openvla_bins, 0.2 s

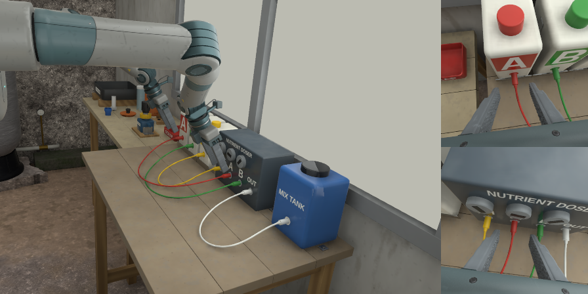R -4 60 1257, 34 78 52, 50 32 -81, 59. L -213 -85 1597, 35 81 47, 49 26 -83, 59. Base. Camera 591, 9 -94 -34

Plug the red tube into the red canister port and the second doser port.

114 110 106 128 128 128 118 111 108 114 128 128 128 118 128 128 128
